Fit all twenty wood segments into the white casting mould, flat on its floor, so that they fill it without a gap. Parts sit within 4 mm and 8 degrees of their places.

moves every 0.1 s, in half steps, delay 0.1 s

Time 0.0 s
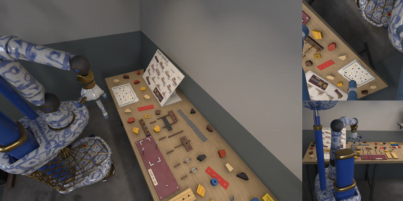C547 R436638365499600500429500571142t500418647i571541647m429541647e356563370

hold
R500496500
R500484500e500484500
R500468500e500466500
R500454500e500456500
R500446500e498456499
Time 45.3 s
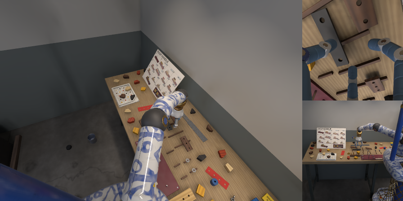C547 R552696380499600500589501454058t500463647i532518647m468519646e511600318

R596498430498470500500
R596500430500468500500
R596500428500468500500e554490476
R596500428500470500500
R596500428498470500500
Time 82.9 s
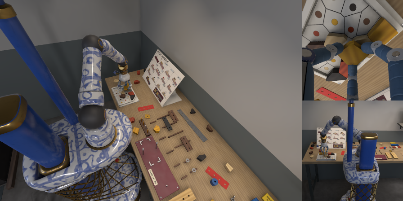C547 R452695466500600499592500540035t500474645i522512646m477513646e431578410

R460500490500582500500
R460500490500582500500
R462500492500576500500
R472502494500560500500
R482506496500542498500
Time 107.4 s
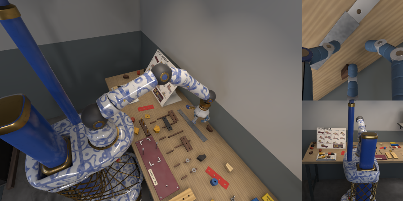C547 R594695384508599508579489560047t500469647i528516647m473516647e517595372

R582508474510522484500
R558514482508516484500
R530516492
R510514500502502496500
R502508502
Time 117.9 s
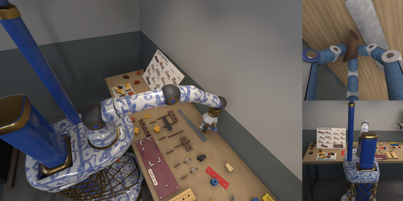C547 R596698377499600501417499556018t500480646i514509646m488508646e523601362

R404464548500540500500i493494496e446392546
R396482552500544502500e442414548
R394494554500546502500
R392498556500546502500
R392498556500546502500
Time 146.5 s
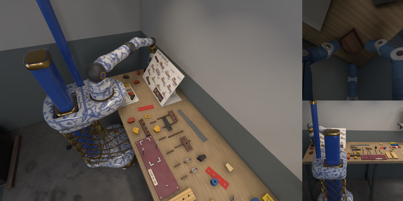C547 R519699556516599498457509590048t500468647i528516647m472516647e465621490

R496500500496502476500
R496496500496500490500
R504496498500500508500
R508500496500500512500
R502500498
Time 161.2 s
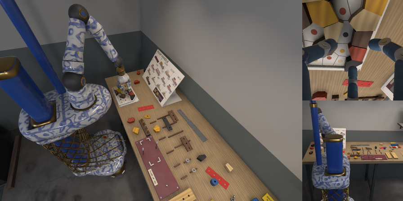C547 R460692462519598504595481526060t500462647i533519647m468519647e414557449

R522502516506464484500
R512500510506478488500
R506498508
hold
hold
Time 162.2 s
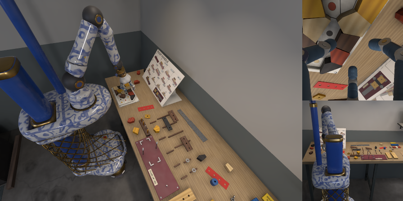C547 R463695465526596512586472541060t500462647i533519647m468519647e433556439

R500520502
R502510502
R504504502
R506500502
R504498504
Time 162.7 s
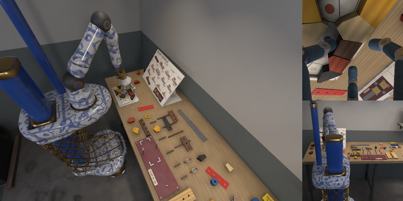C547 R464700466526596513586471541060t500462647i533519647m468519647e441561439

R504498502
hold
R498496498
R494490496
R494472496
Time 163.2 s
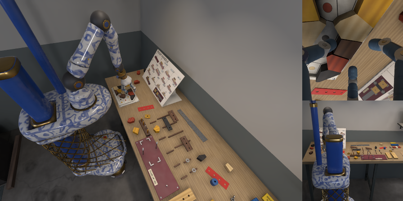C547 R464699466526596513586471541060t500462647i533519647m468519647e440560439

R498456498
R498468500
R498488500
R500500500
hold
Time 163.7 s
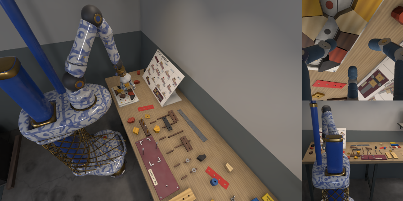C547 R463692465526596513586471541060t500462647i533519647m468519647e432555438

R498502500498500502500t500503500i497498500m503498500
R496502510496502508500i497498499m504498499
R494502524494506514500t500501500i499500500m501499500e402522584
R488498552494514516500t500502499i497498499m503498499e372544604
R480494576494522516500t500507498i492495498m509495497e376558594
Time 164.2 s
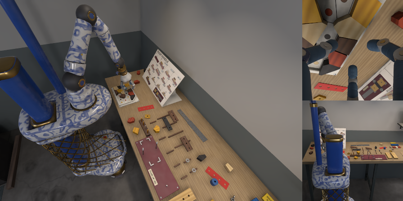C547 R462693469519598509590479539055t500464647i530518646m470517647e421557447

R472496592494528516500t500501500i500499500m501499500e400564576
R466498598494532518500i502501501m498501501
R466500602494534520500
R466500604496534520500
R466502602500534514500
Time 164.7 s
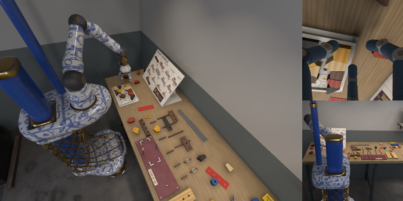C547 R454693494504600499599496513051t500466646i529517646m471516647e398573467

R464502598502532506500e478548526
R470510580502528502500e480548524
R478522558502520502500
R488526534502512500500
R496524514
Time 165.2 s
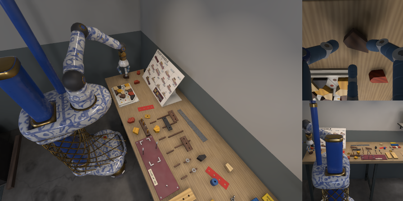C547 R446697516499600498599500488052t500466646i530517647m471517647e393588475

R498514502
hold
hold
hold
R502510502502498502500t500503500i497498500m503498500
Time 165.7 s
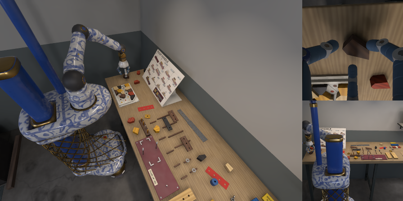C547 R446698516500600499599500487052t500466646i530517647m471517647e394589475

R504518504t500504500i496498500m504497500
R502518502502498500500t500504500i496498500m504497500
R500514500t500504500i496498500m505498500
R500508500t500504500i496498500m505498500
Rt500504500i496498500m505498500
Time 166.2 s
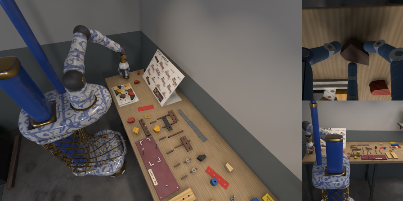C547 R446702517499600500599501489039t500472646i524514647m477513647e395591476

Rt500504500i496498500m504497500
Rt500504500i496498500m504497500
Rt500504500i496498500m505497500
Rt500499500i499499499m501499499
R500498496t500503499i495497498m506497497
R500486486500506500500t500508497i489494495m511494494
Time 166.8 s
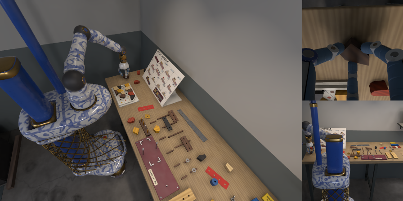C547 R446702517499600500599501489031t500475647i521512647m481511647e395591476

R500472474500516500500t500513494i483491492m517491491
R500460450500530500500t500514494i482491491m517491491
R500456426498544500500e474452474
R500468408498554500500t500512495m517490491e476458474
R500486402498558500500e482464478
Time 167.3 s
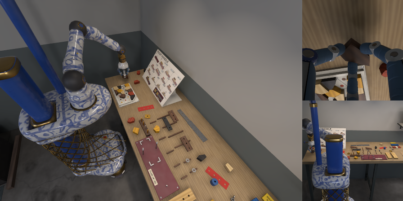C547 R446694504499600500593501463028t500478645i520511646m482510646e391580470

R500496402498558502500e490472482
R500500408500554500500
R500502428500544500500
R500504448498530500500
R502504472498516500500
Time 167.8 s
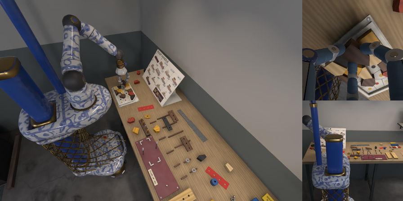C547 R446693481499600501566501425028t500478646i520511646m482510646e390574466

R500504490498506500500
hold
hold
R500500500
hold
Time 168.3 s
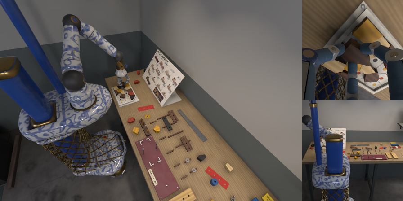C547 R446694478499600500563500422028t500478646i520511646m482510646e390574466

hold
R498502500504502494500
R496506500508504488500
R496512498506502490500
R500516500
R502520500
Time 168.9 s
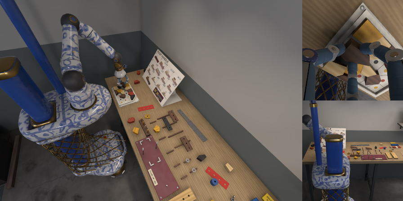C547 R446696478505600504561500421028t500478646i520511646m482510646e389573466

R500518500e500516510
R500510498e498510506
hold
hold
R500500500i482492491m517491491
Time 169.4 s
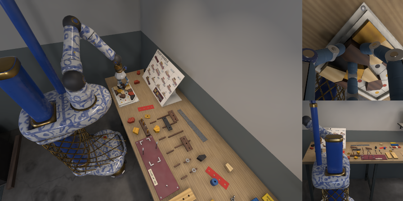C547 R446699478505600504561500421028t500478646i520511646m482510646e389576467

Rt500509497i486494494m513493494
R500502500t500503499i495498498m505497498
R500504500t500499500i501500500m499500500
Rt500499500m499501500
R500500500t500498500i502501500m499501500
R500498500i503501500m499501499
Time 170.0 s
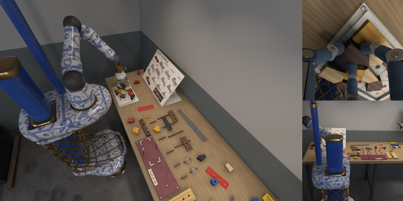C547 R446700478506600504561499421032t500476646i520512646m479511647e389576467

R500494500t500494500i506503501m495504500
R500486500t500493500i507504500m492505500
R502480500
R514484508498496500500t500497500
R530492518498488502500
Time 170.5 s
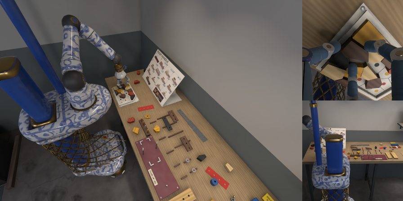C547 R446697479505600504561500421047t500469646i527515646m473516646e389574466

R558498538498480504500
R582498552496472504500t500499500e558540530
R594500560496466504500e568550532
R596500562498464504500e574550526
R580504550498472504500e566546518
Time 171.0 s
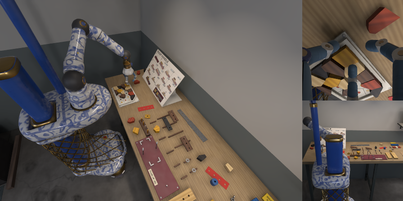C547 R465696491501600501579500438050t500467646i529516646m471517646e405585473

R556508536498480502500e550538512
R528510520500488500500
R510508508
R502504502
hold
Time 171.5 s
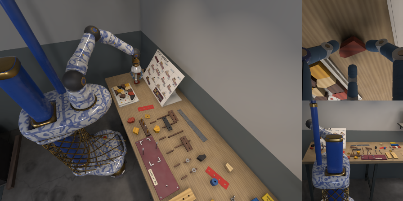C547 R475698498499600499586500449050t500467646i529516646m471517646e412591475

hold
hold
R498510500500498500500t500504500i496499500m504498500
R498520500500496502500
R500520500m504498500
R500514500t500504500i497498500m504498500
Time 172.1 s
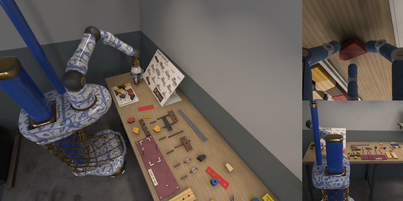C547 R475700498499600500587501450045t500470646i526515646m474515646e412592475

R500508498i497498500m504498500
Rt500504500m504498500
Rt500504500i497498500m504498500
Ri497498500m504497500
Rt500504500m504497500
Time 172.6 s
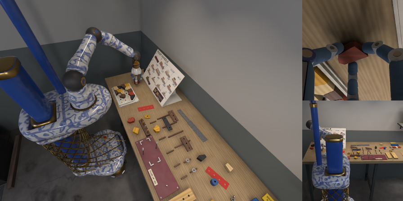C547 R475702498499600500587501450034t500475646i522513646m479512646e413593476

Rt500504500i497498500m504497500
R500498500500498500500t500499501i499499501m499500500
R494486496500490500500t500502499i497498499m504497498
R488470488500476500500t500506497i493496496m509495495
R476454478500456498500t500508497i491495496m511494495
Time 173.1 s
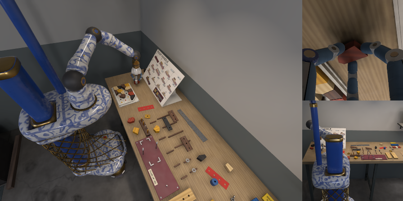C547 R475701497499600500588501453030t500477647i520512647m481511647e413592475

R466450470500436500500t500507497e472438474
R458462466500422500500i493496497m509494496
R456480462498416500500
R454494460496414500500
R454498460496414498500
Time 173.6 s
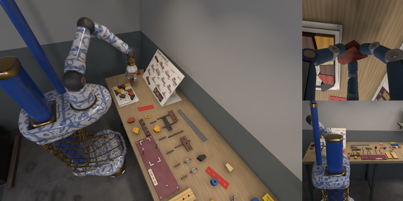C547 R464691488500600500598500519027t500478646i519511646m482511646e407573466

R454498460496414496500e486458470
R454498460496414496500
R452500462496412496500
R454500460496414494500
R456500462498420494500
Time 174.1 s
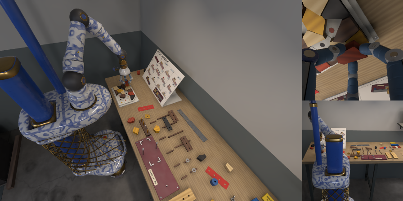C547 R452691478505600499553499585027t500478646i519511646m482511646e406561456

R460502466500428496500i493497497m508493496
R472502474500448498500
R484502484498468500500
R492502492498484500500
hold
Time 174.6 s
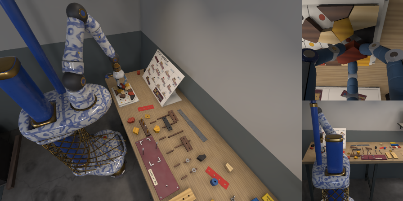C547 R444692471507600502507498600027t500478646i518511645m482510646e409556450

hold
R500502502498498500500
R500506502498494498500
R500510502
R500512500500498500500
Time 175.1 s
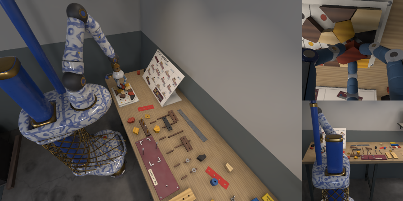C547 R444693471508600501502499600027t500478646i518511645m482510646e409557450

R500514500
R500514500
R500514500
R500514500
hold
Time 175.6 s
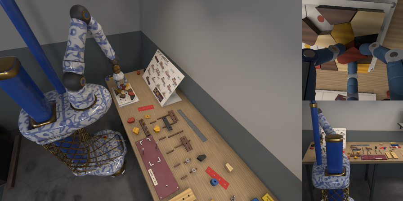C547 R444697471508600501501499600027t500478646i518511645m482510646e412559453

R500502500
Rm508492496
hold
Rt500505498i496498498m506494497
R500502498500500498500t500502499i499499499m502498499
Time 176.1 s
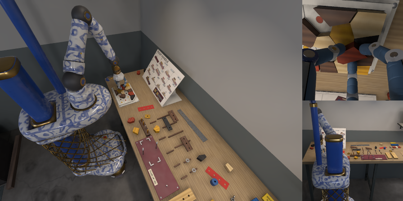C547 R444697471508600501501499600027t500478646i518511645m482510646e413560453

R500504498498500498500t500499500i501500500m500501500
R500504500t500499500i501501500m499501500
Rt500498500i502501500m498501500
R500500500m498502500
R500496500i502501500
